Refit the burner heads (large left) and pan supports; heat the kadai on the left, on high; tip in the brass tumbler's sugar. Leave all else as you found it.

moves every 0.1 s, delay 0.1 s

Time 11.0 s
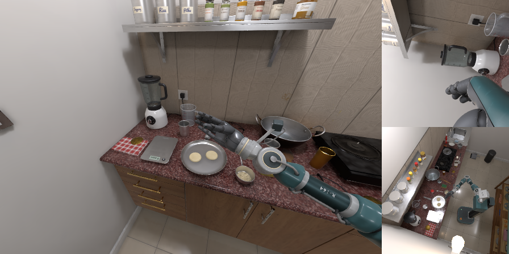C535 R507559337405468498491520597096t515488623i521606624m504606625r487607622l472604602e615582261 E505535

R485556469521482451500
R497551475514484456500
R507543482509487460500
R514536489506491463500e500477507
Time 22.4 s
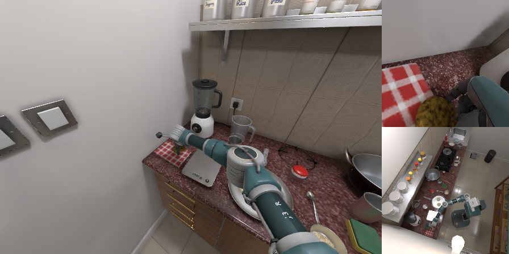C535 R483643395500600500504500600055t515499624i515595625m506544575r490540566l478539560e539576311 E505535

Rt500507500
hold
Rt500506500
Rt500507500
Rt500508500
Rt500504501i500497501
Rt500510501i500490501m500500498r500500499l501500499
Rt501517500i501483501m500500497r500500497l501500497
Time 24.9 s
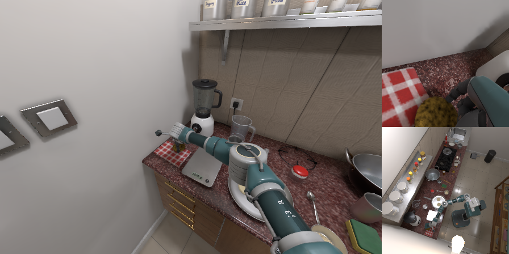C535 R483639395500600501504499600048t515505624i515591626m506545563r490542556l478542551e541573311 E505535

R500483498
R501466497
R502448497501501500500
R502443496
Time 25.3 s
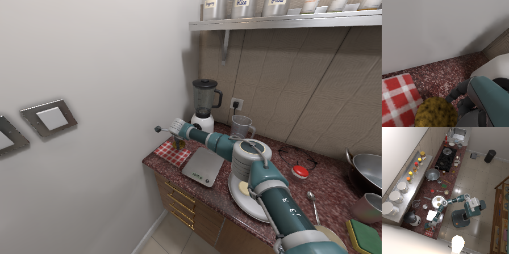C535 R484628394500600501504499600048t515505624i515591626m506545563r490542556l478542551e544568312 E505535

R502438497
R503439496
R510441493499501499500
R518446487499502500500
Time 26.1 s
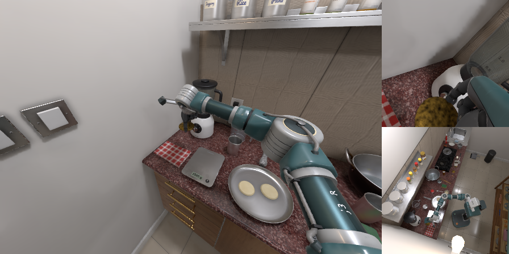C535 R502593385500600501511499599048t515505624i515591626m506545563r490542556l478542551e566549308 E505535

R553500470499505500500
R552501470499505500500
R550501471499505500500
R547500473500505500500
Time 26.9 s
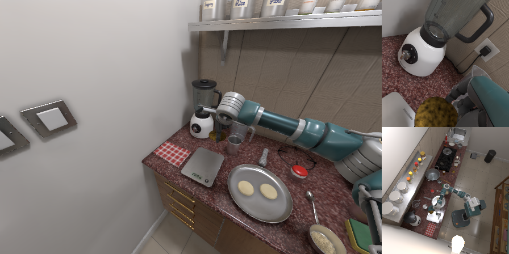C535 R534593367500600501522499598048t515505624i515591626m506545563r490542556l478542551e596551292 E505535

hold
hold
hold
B499499499
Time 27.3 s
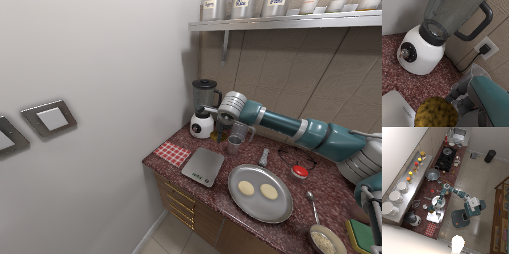C535 R534593367500600500522500597048t515505624i515591626m506545563r490542556l478542551e596550292 E505535

B499495497
B498489493
B497482488
B495476484
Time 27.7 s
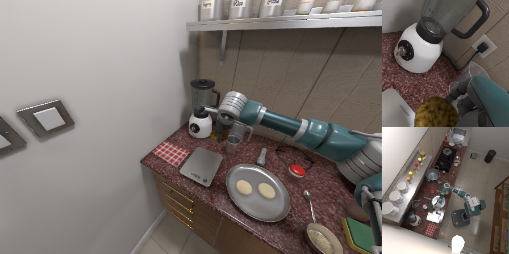C535 R535593367500600500522500597048t515505624i515591626m506545563r490542556l478542551e596550292 E505535

B494471480
B492466477
B491461474
B490456472
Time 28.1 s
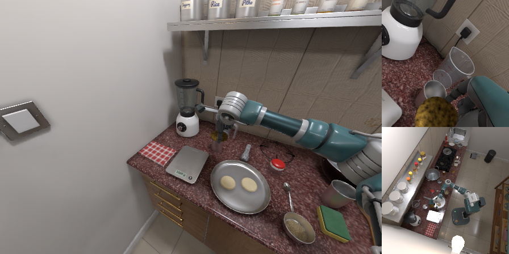C535 R535593366500600500522500597048t515505624i515591626m506545563r490542556l478542551e594550293 E505535

B490453469
B489450466
B488447463
B487444462
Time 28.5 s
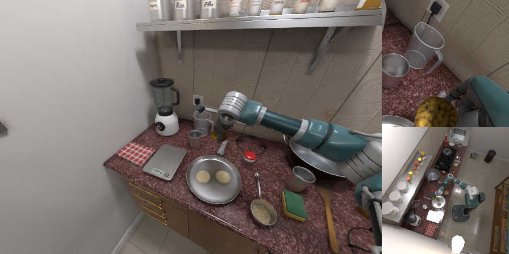C535 R535593367500600500522500597048t515505624i515591626m506545563r490542556l478542551e596550291 E505535

B487442461
B487441461
Rt503521499r499501500 B486441460
B486441460
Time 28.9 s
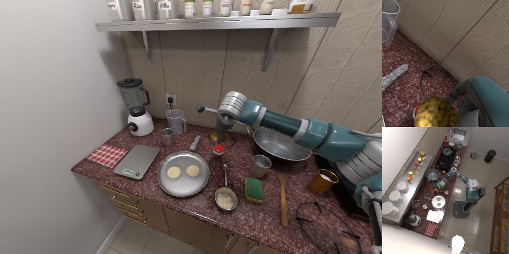C535 R534593367500600500522500597048t515505624i515591626m506545563r490542556l478542551e592550294 E505535

B486441460
B487443462
B488445463
Rt500522499 B488448465
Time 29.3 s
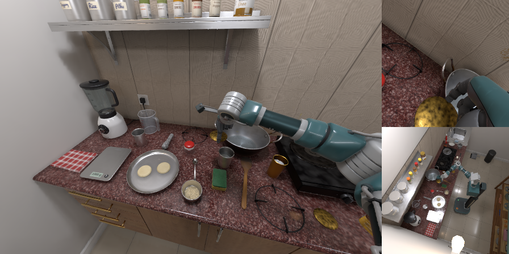C535 R534593367500600500522500597048t516505624i515591626m506545563r490543556l478542551e592550294 E505535

B489450467
B490454469
B491458472
B492463475
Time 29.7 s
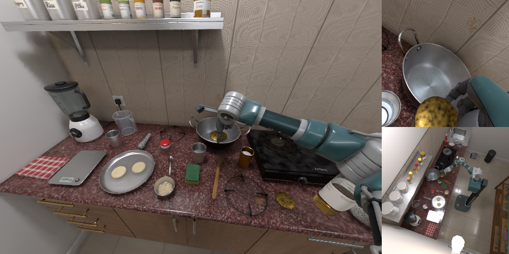C535 R534593367500600500522500597048t515505624i515591626m506545563r490543556l478542551e592550294 E505535

B493468479
B495474482
B496479486
B497485490
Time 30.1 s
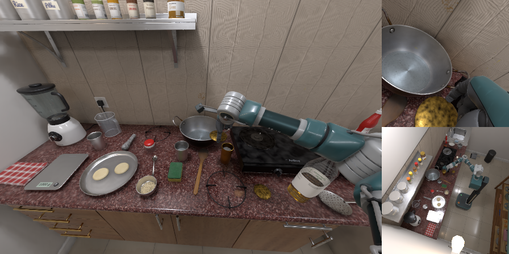C535 R534593367500600500522500597048t515505624i515591626m506545563r490543556l478542551e595550292 E505535

B498491494
hold
hold
hold
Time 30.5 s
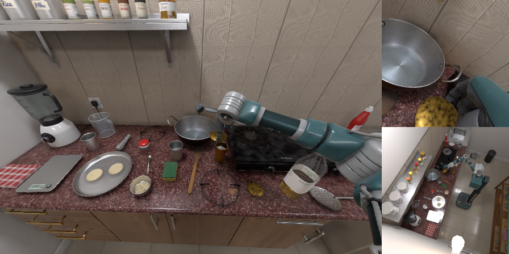C535 R534593367500600500522500597048t515505624i515591626m506545563r490543556l478542551e595550292 E505535

hold
hold
hold
hold
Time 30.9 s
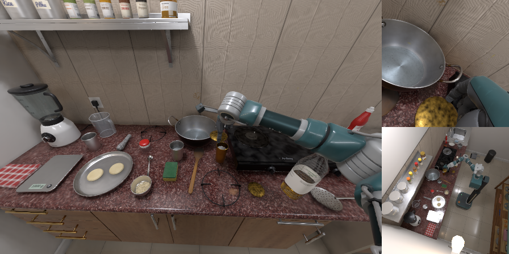C535 R534593367500600500522500597048t515505624i515591626m506545563r490543556l478542551e596550292 E505535

hold
R512502504500504500500
R527506509500508500500
R543510513500511500500
R549512515500513500500
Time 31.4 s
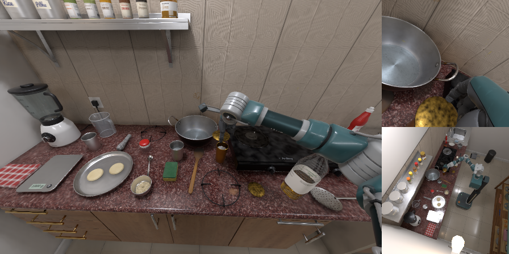C535 R542595369500600500529500596048t515505624i515591626m506545563r490543556l478542551e599552290 E505535

R552513517500514500500
R552513518500515500500
R552513517501515500500
R552513517501515500500
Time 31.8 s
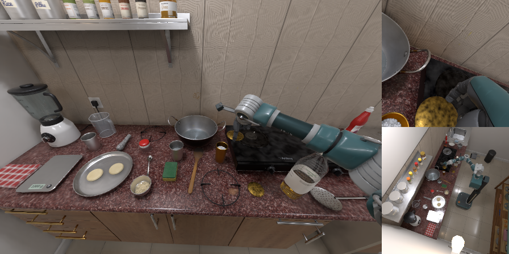C535 R560600375500600500545500589048t515505624i515591626m506545563r490543556l478542551e601554287 E505535

R553512517500514500500
R552512517500514500500
R550512516500514500500
R546511515501513499500
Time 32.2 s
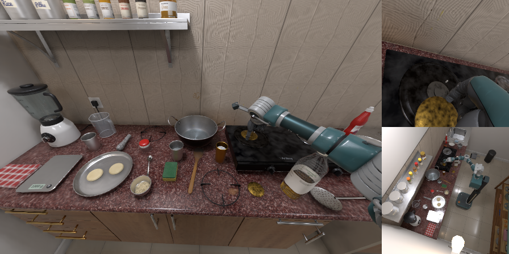C535 R584606383499600499564501577048t515505624i515591626m506545563r490543556l478542551e602557286 E505535

R536507512501510499500
R525505507500507499500
R511501503
R503500500t500521499
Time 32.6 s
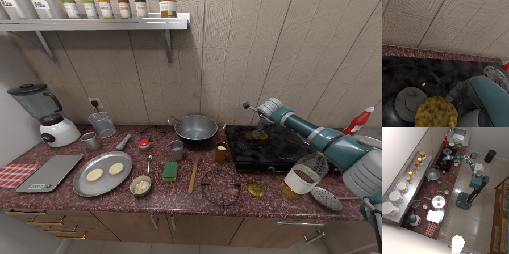C535 R597610387500600500572500569048t515505624i515591626m506545563r490543556l478542551e600558288 E505535

R498498499501500500500
hold
R499498499
R496501505
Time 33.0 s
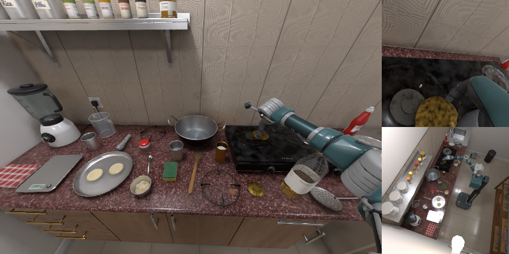C535 R598610388500600500573500568048t514505624i515591626m506545563r490543556l478542551e600558288 E505535

R491505516
R485510527500500499500
R482514533499500498500
R485516526498500497500
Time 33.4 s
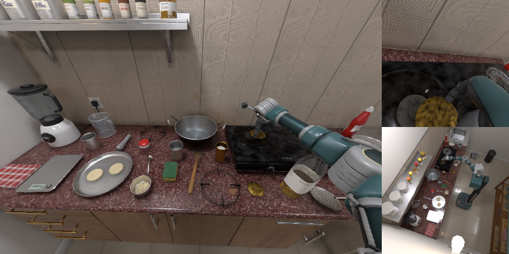C535 R595612394500600500573500568048t514505624i515591626m506545563r490543556l478542551e594560294 E505535

R491516513497500497500
R498513502497501497500
R500511499
R499508498500500499500
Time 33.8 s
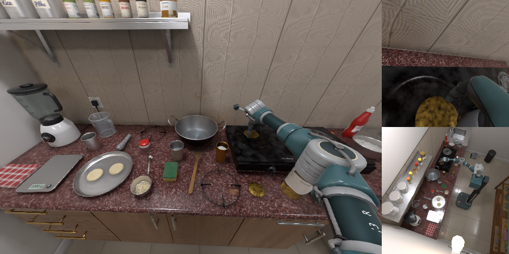C535 R592619400503600495573501568048t514505624i515591626m506545563r490543556l478542551e582562301 E505535

hold
R499504498t503521499
hold
hold
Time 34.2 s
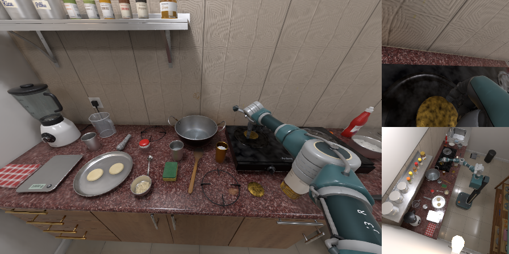C535 R592620401504600496573500568048t514505624i515592626m506545563r490543556l478542551e581563302 E505535

R500503497
R500503495
R501503494
R502503494501500501500
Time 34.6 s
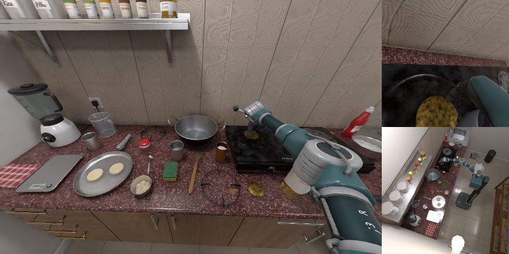C535 R593620400504600496573500568048t515505624i515592626m506545563r490543556l478542551e582563302 E505535

R503503494502500502500
R503503493503500502500
R501503495502500502500
R500503497502501502500
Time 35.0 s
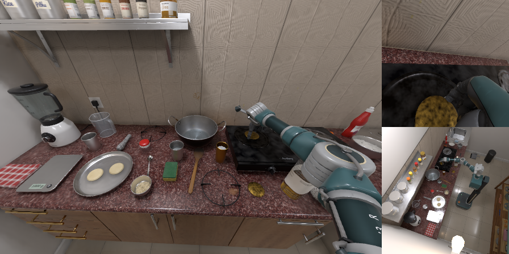C535 R593620399502600499573499568048t516505624i515591626m506545563r490543556l478542551e586563299 E505535

R498501500
R498501500
R498501500
hold
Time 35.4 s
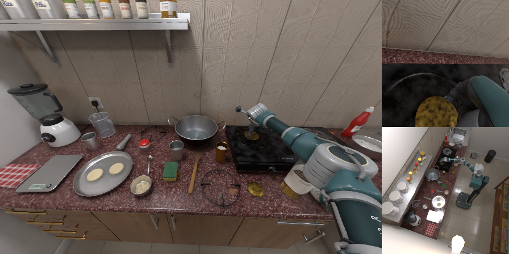C535 R593621400500600500574500568048t516505624i515591626m506545563r490543556l478542551e587564299 E505535

hold
Rt500510500i500490501
Rt501500500i501500500
Rt500499500i500501500
Rt500499500i500502500
Rt500499500i500502500
